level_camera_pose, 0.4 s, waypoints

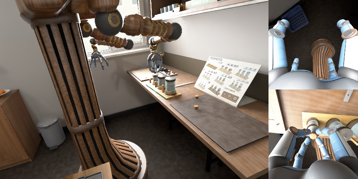R 160 414 1380, 0 100 0, -34 0 -94, 32, tips 0 -25 179, 26 0 179, 0 27 179, -26 0 179. L -446 361 1602, 0 100 0, 81 0 59, 195, tips 0 110 179, 110 0 179, 0 -110 179, -110 0 179. Base. Camera 570, -5 39 92, 99 12 0
R540604595500600500466500406032t500500500i500500500m500500500r500500500 L389590650500600500581500559195t500500500i500500500m500500500r500500500 B500500500

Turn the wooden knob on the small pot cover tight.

R540605595500600500482500402006t500522489i470500484m500470484r530501484
